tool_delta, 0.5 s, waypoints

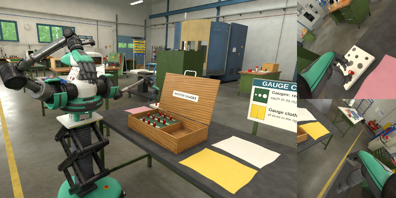R -276 132 854, 0 100 0, 75 0 -66, 96, tips 15 -12 123, 21 106 124, 4 106 125, -13 107 122, -28 104 102. L 89 455 1845, 0 100 -2, -93 -1 -35, 26, tips 15 -26 124, 24 -67 125, 6 -68 126, -10 -41 66, -22 -39 60. Base. Camera 573, 1 25 97, 100 -3 0

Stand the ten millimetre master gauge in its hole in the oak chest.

R500500500 L480483533500499493500t500501501i500501500r500500500l500500500 B500500500
